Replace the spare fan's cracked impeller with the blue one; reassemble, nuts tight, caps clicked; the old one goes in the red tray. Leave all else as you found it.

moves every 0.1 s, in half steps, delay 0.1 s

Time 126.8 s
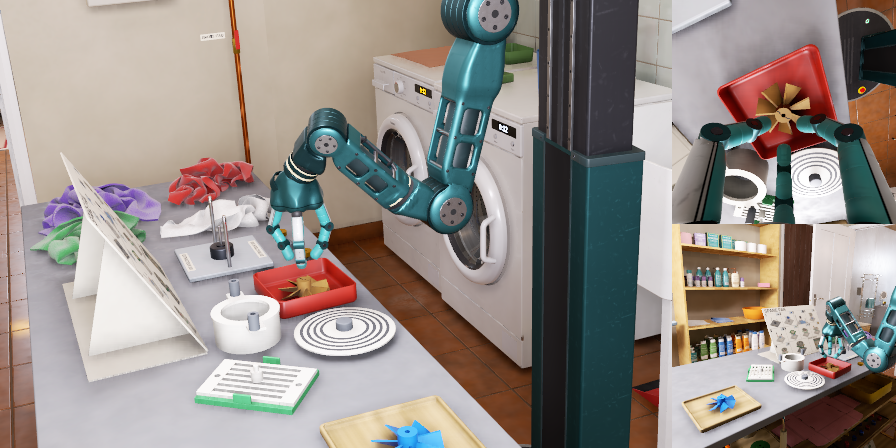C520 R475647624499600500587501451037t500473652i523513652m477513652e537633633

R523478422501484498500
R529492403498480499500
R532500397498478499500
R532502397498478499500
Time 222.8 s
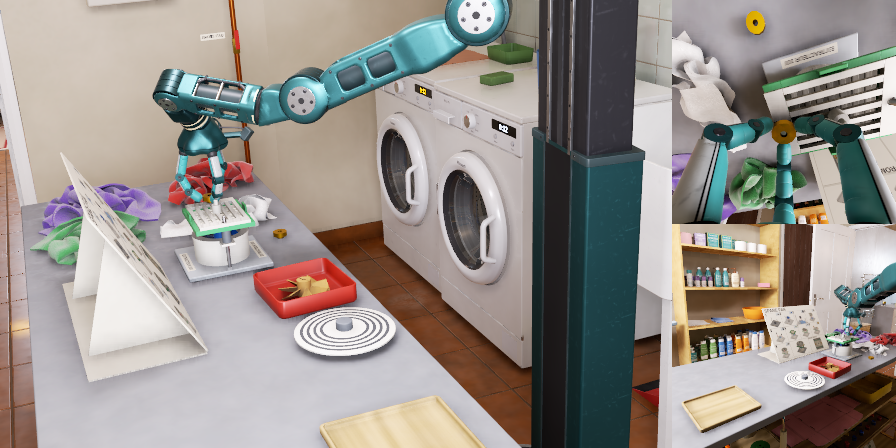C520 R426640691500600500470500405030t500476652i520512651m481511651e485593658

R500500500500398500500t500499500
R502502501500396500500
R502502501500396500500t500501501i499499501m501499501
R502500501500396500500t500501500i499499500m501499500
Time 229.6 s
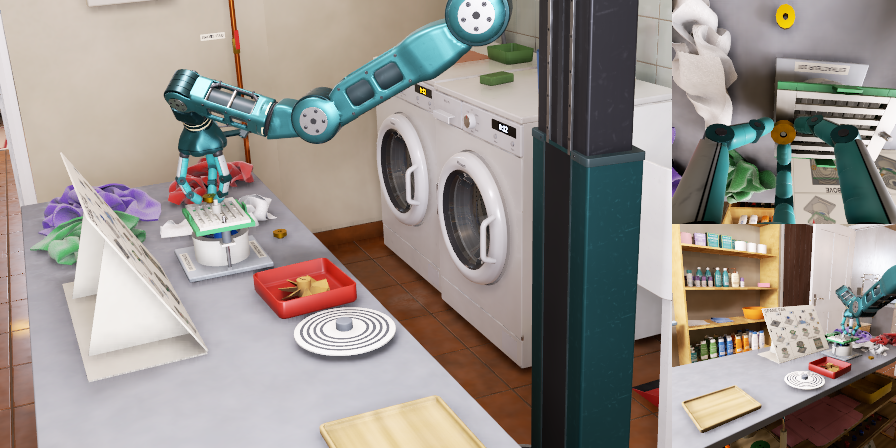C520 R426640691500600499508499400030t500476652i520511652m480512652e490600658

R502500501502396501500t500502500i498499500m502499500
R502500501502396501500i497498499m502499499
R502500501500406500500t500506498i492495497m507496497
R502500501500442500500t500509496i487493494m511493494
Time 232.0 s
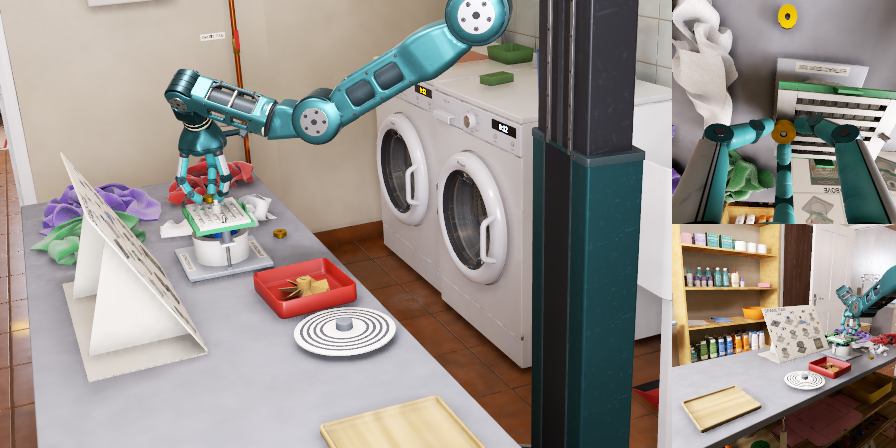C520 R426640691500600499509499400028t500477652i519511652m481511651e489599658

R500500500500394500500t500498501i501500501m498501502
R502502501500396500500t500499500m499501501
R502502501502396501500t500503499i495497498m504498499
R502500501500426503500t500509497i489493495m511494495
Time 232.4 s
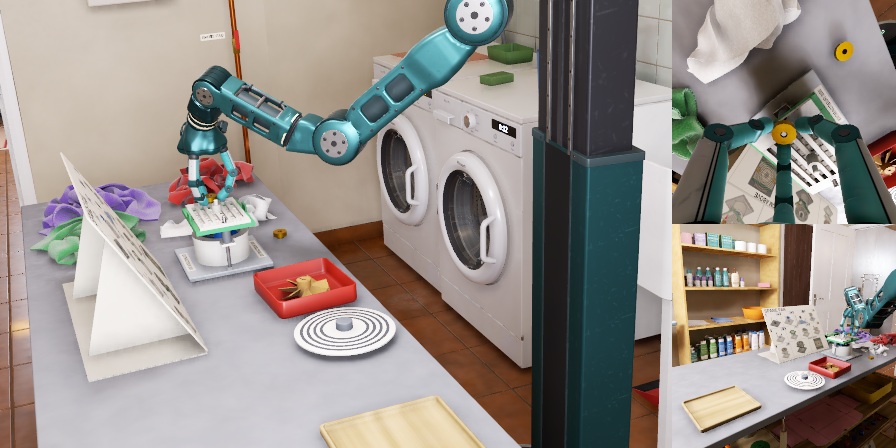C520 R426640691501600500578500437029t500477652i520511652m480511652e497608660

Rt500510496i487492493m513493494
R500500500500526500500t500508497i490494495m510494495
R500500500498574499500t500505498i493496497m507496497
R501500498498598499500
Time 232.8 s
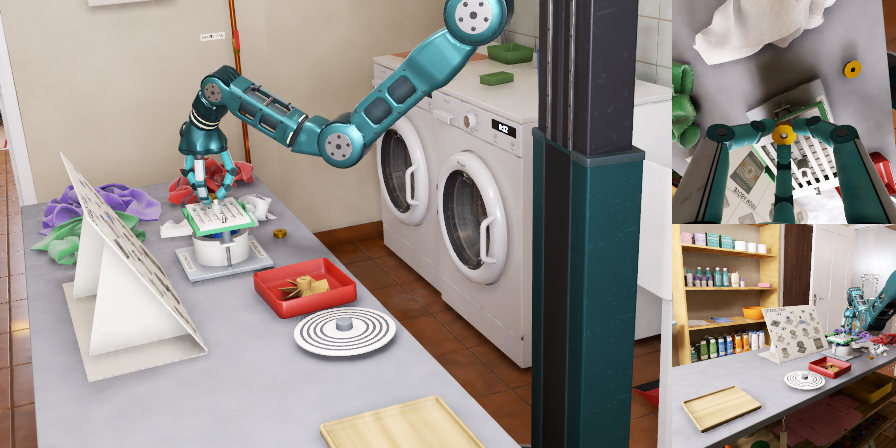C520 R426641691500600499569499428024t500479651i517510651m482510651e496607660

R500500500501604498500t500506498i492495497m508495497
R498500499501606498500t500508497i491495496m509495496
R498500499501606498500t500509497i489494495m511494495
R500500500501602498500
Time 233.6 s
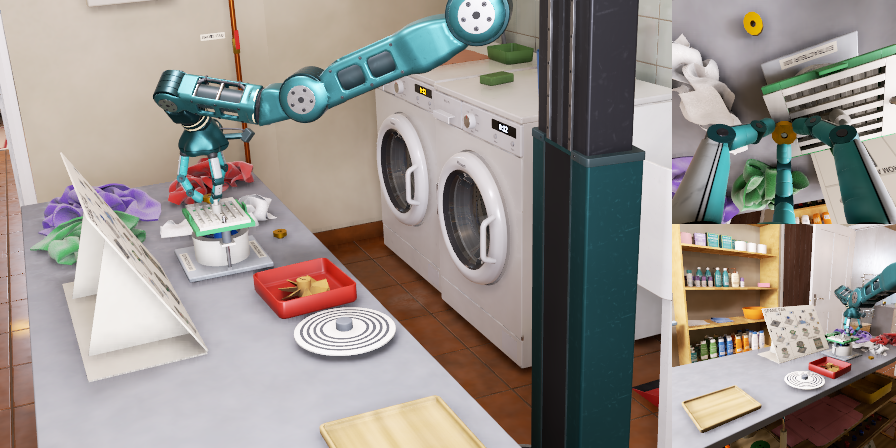C520 R426640691500600500449500414026t500479652i518510652m482510651e481583660

R498500499500440500500t500498500i501501500m499501500
R501502498500412500500m499501500
R501500498500400500500
R502500501500396500500
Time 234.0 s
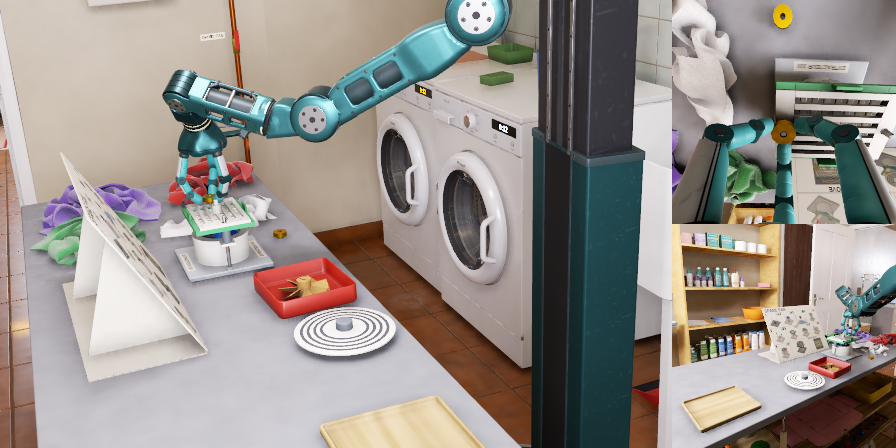C520 R426640690500600500504499400029t500477652i520511652m481511651e488598658

R502500501500396500500
R502502501500396500500t500499501i501500501m499501501
R502500501500396500500t500503499i496498499m504498499
R502500501502414501500t500507497i490494496m509495496
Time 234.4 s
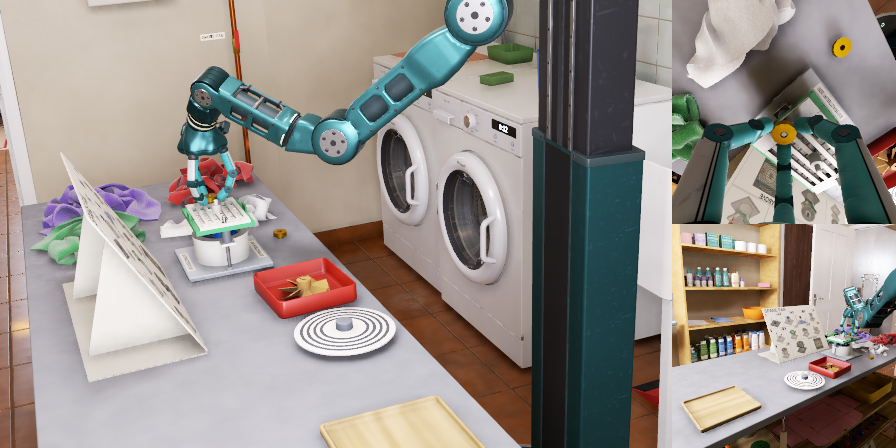C520 R426640691501600500574499433030t500476652i520511652m481511652e496607660

R502500501500456503500t500511496i486492493m513492494
R500500500499508502500
R500500500498562499500t500505498i493496497m507496497
R500500500498594499500
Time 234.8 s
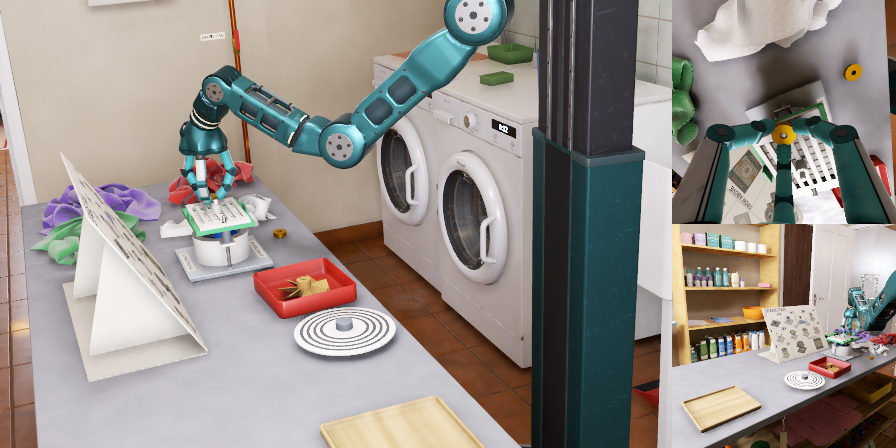C520 R426641691500600500573500432024t500479651i517510651m483510651e497608660

R498500499500604500500m508495497
R498500499501606498500t500506498i491495496m509495496
R498500499501606498500t500507497i489494495m510494495
R500500500501604498500t500508497i489494494m511494494
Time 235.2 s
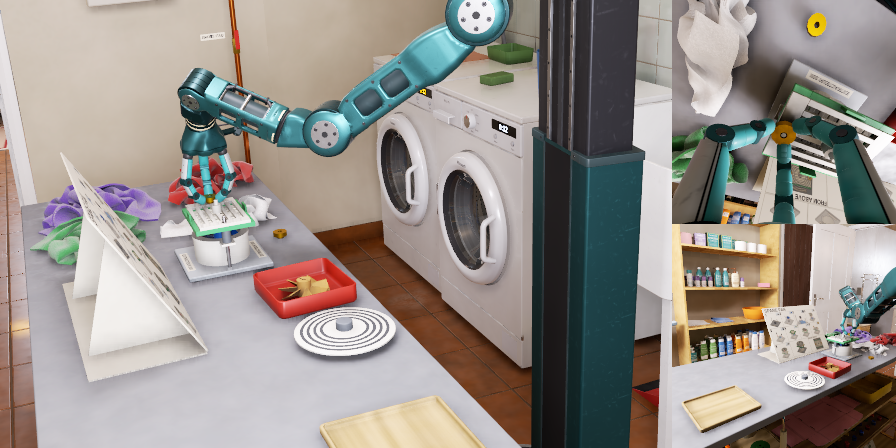C520 R426641691500600499504499400024t500479651i517510651m483510651e489598658

R498498499501598498500
R500498500501580498500t500504498i494497497m506496497
R500498500501548498500t500501500i499500500m501500500
R500498500500520500500t500499500i501500500m499501500
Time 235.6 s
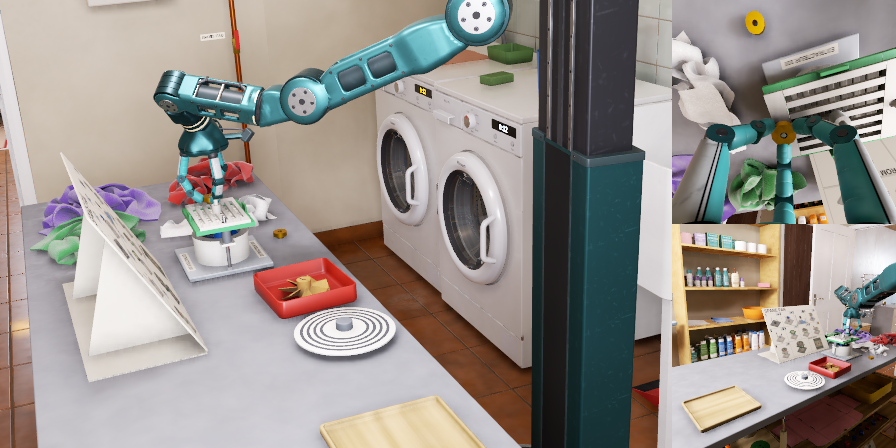C520 R426641691500600500449500414025t500479651i518510651m482510651e481584660

R500498500500506500500t500498500i501501500m498501500
hold
hold
hold
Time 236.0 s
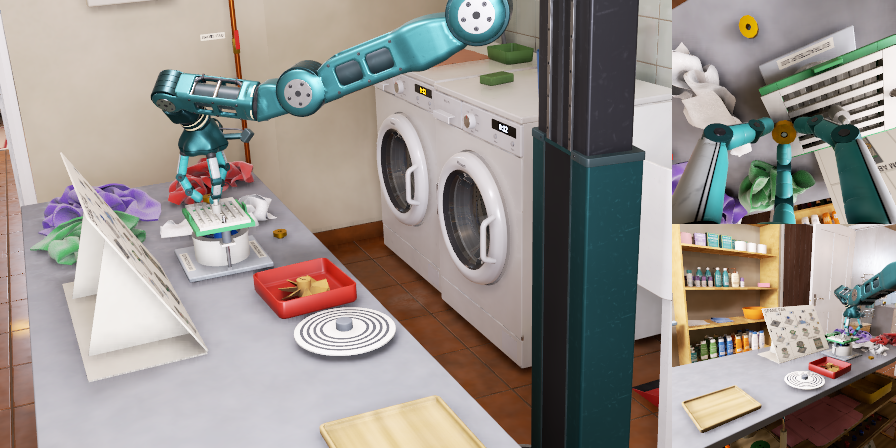C520 R426640691500600500447500415029t500477651i520511652m481511651e480582660

R500500500500462500500
R500500500500424500500
R501502498500406500500
R501500498500398500500
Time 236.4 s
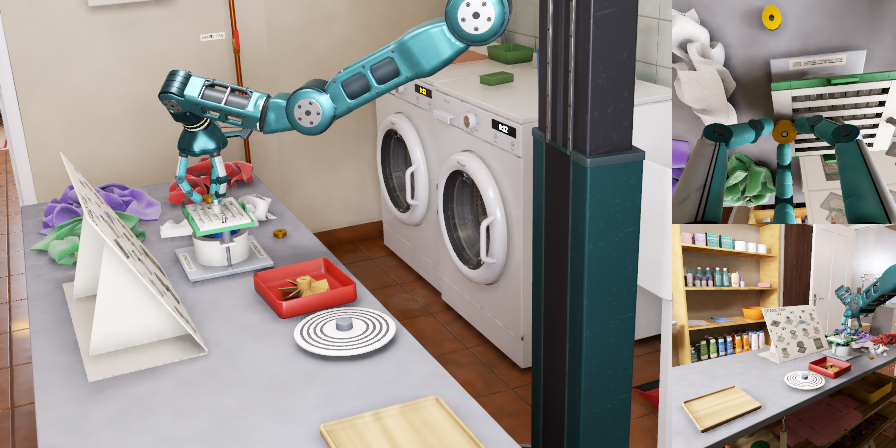C520 R425640691500600500490500400029t500477651i520511652m481511651e487595658

R503500500500396500500i501500500m499500500
R502502501500394500500t500498501i502501501m498501501
R502502501500394500500i500500501m499501501
R502500501500396500500t500503499i494497498m505497499
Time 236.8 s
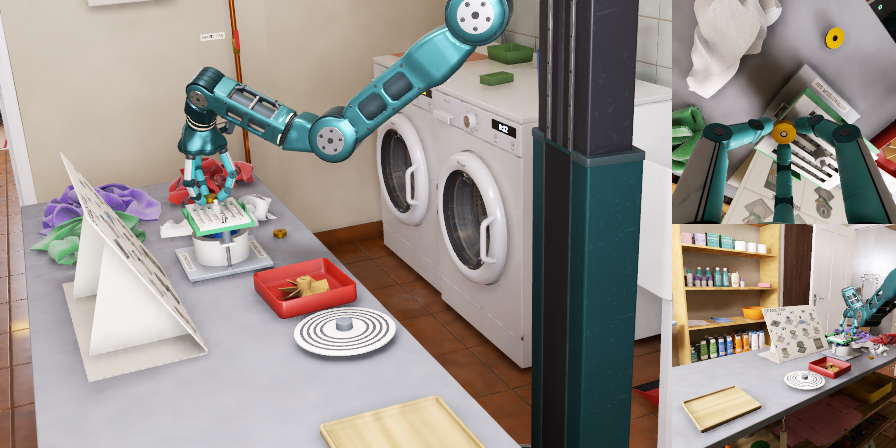C520 R426641690501600500564499423032t500475652i521512652m479512652e495607659

R500500503502428501500t500508497i488493495m511494496
R500500503500470503500t500502500i500500501m501499500
R500500500499522502500t500499501i498499500m501500500
R500502500498566499500t500502500i494497498m505497498
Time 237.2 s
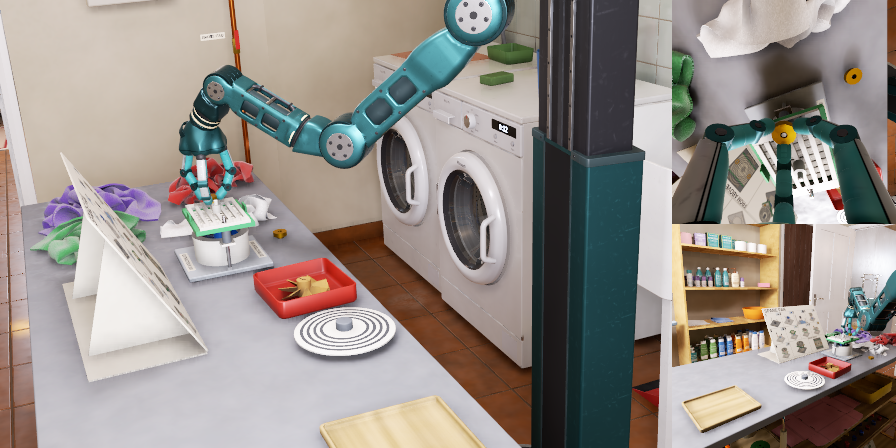C520 R426640691500600500581500441027t500478652i519511653m481511652e498608661

R500502500498588499500t500505498i490494495m509495496
R498500499500594500500t500506497i490494494m510494495
R497498500503592500500t500507497i490494495m511494495
R499498502501584498500m510494495
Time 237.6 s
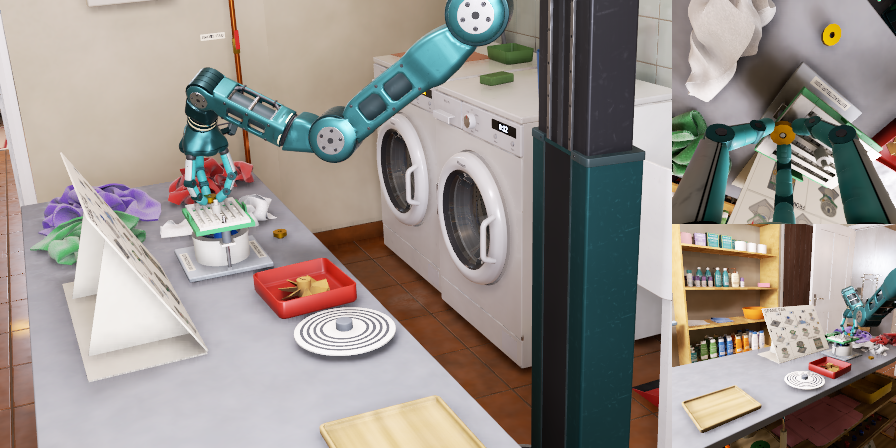C520 R426641690500600499527499404024t500479651i517510651m483510651e492603658

R499498502501562498500t500503499i496498498m504498498
R500498503503536500500t500499500i501500500m499500500
R500498503502516501500m499501500
Rt500498500i501501500m498501500
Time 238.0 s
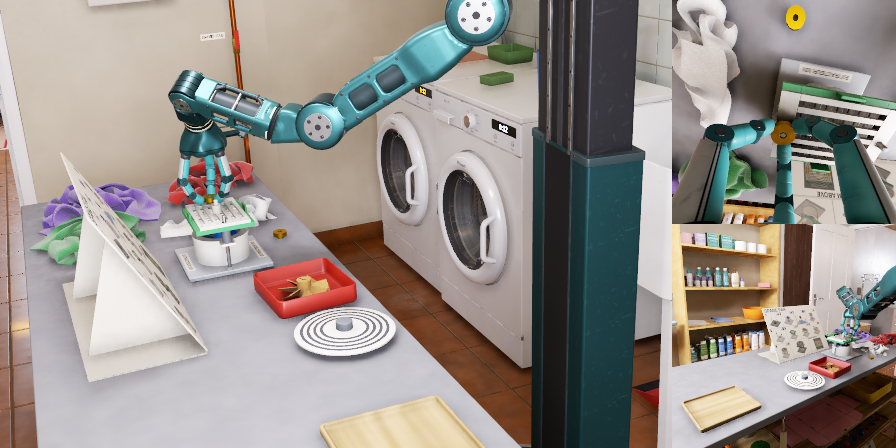C520 R426641691500600500497500400027t500478651i518511652m481511651e488598658

hold
hold
R500486500
R504472501498498499500t500498500i502501500m498501500
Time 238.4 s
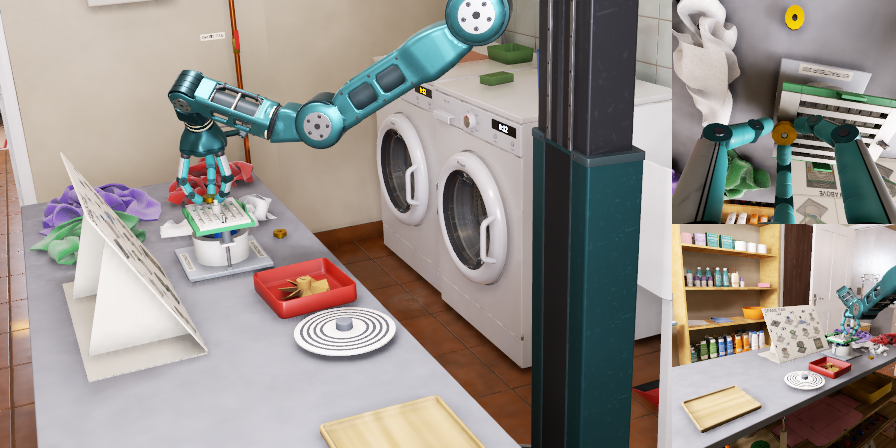C520 R426640691500600500497500400030t500476651i519511652m480512651e488597658

R520466507498490499500
R541470514500482500500t500497500i504502500m497502500
R561490524500474500500t500498501i504502501m497502501
R573510529501468498500t500498501
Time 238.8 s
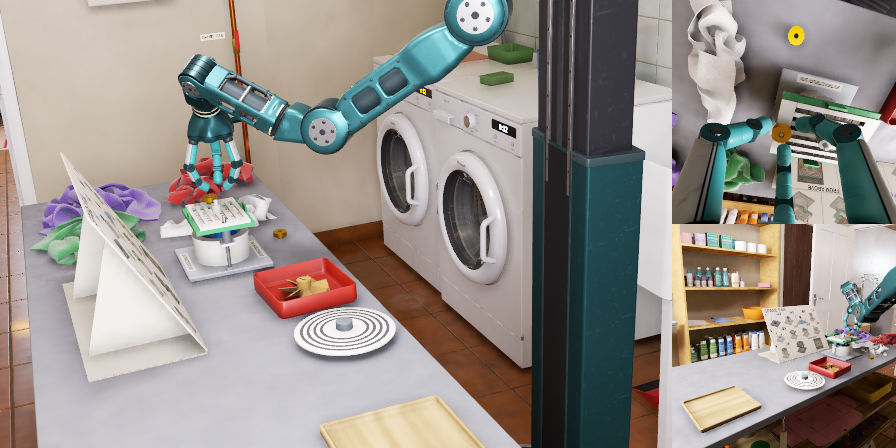C520 R434634694500600500509500400036t500474651i522513652m477513652e493604659

R574520528501466498500
R568524525498470499500t500499500
R560536523498474499500t500499500
R551552521500476500500
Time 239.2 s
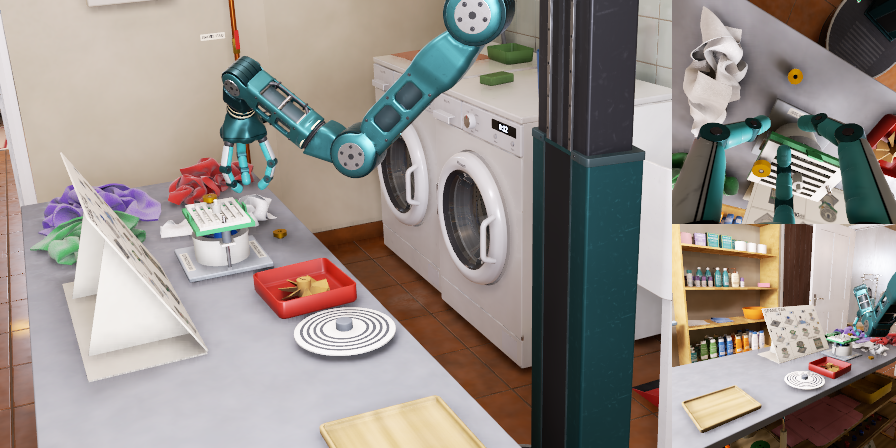C520 R449640699500600500532500405039t500472652i524514653m476514652e506616661

R548566521500478500500
R548574518500478500500
R535564512500484500500
R517548507
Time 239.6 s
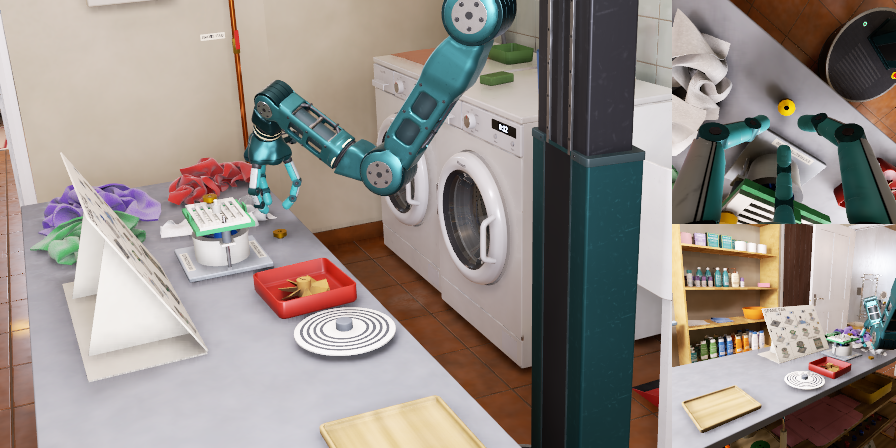C520 R458654703500600500546500411039t500472652i524514653m476514652e519625660

R506530502500498500500
R501518498
R500508500
R500504500
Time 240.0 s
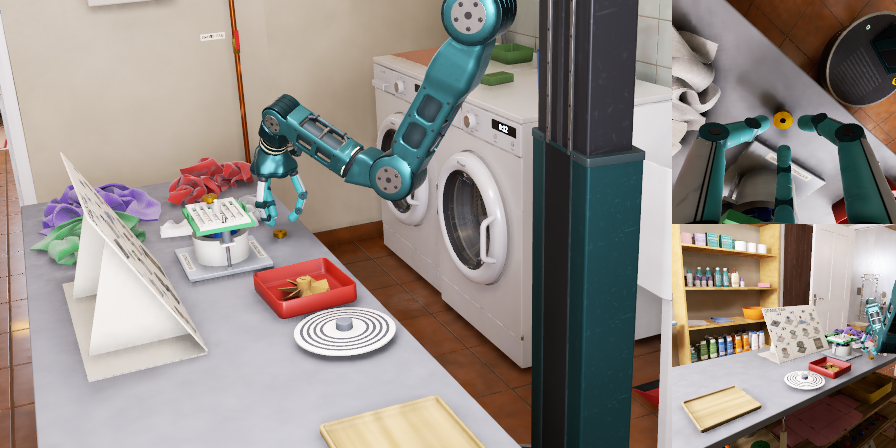C520 R459659704500600500547500412039t500472652i524514653m476514652e521626660

R500502500
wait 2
R500500500
hold
R500502500e504490498
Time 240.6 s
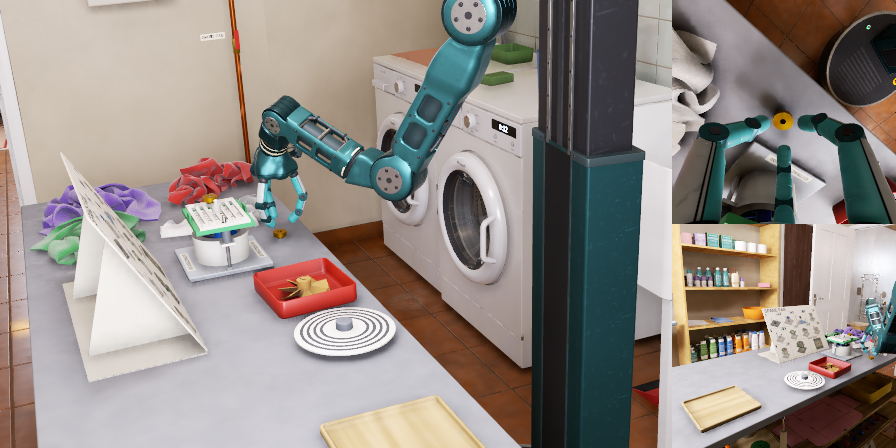C520 R459659704500600500547500412039t500472652i524514653m476514652e521626660

Re505482497
Re507480495
Re507478495
Re510474495
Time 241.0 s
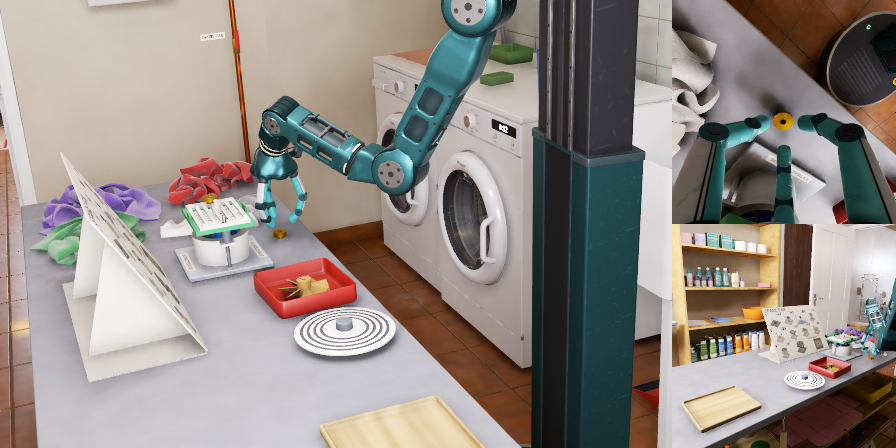C520 R459659704500600500547500412039t500472652i524514653m476514652e523622659

Re510470495
Re510466495
Re508464497
Re507464495
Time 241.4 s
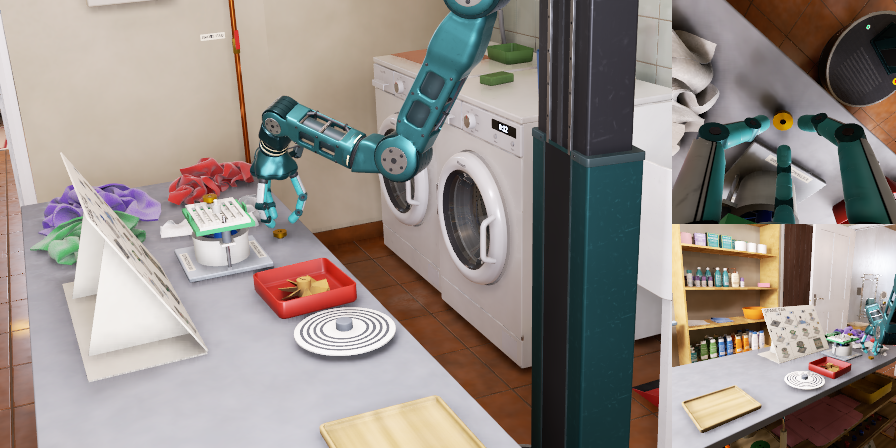C520 R459659704500600500547500412039t500472652i524514653m476514652e524614658

Re507464495
Re505462497
Re504462498
Re504462498
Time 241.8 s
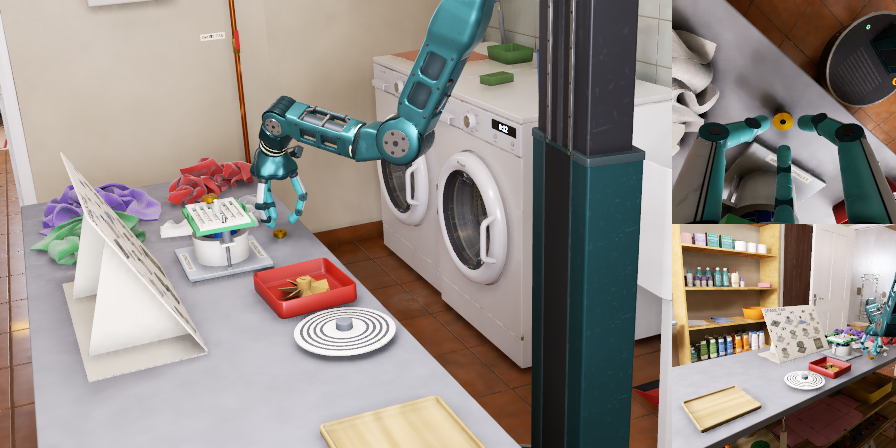C520 R459659704500600500547499412039t500472652i524514653m476514652e525606658

Re501462498
Re501460498
R500498500e500462500
Re500470500
